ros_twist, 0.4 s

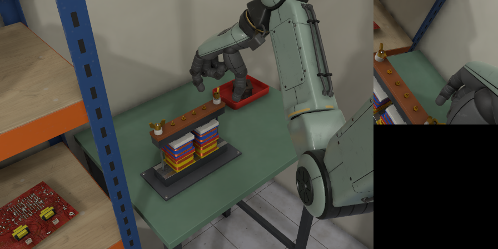R 610 -71 992, 0 0 -100, 84 54 0, 46, tips 20 12 147, 20 101 148, 8 53 90, -13 49 80. Base. Camera 2 288 1440, 72 -33 -61, -45 -89 -6

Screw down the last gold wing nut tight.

twist: {linear: {x: -0.033, y: 0.006, z: 0.003}, angular: {x: 0.01, y: 0.00, z: -0.67}}
gripper: {position: 0.046}
thumb: {thumb_x: 0.000, thumb_y: 0.000, thumb_z: 0.000}
index: {index_x: 0.000, index_y: 0.000, index_z: 0.000}
middle: {middle_x: 0.000, middle_y: 0.000, middle_z: 0.000}
ring: {ring_x: 0.000, ring_y: 0.000, ring_z: 0.000}
cmd_vel: {linear: {x: 0.000, y: 0.000}, angular: {z: 0.000}}
